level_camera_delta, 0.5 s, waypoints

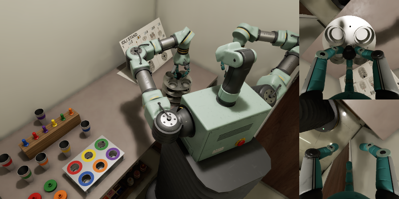R 471 754 963, 0 100 -1, 52 0 85, 61, tips 0 -39 147, 33 19 147, -33 19 147. L 198 788 970, 0 100 0, -76 0 -65, 31, tips 0 24 147, 20 -12 147, -20 -10 147. Base. Camera 969, 3 72 70, 100 -4 0

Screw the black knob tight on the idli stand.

R500500500500500500501t500500500i500500500m500500500 L500505500500612500483t500468482i465522473m535518474 B500500500
